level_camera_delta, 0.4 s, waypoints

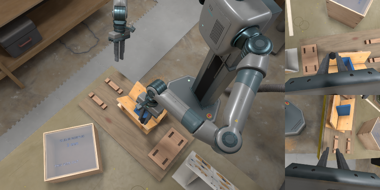R -123 1068 753, -7 87 -49, -64 -41 -64, 29. L 21 1058 363, -20 96 -19, -75 -2 67, 26. Base. Camera 1254, 1 90 43, 100 -2 0

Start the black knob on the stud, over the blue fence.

R499501500 L523513569495441546474 B500500500
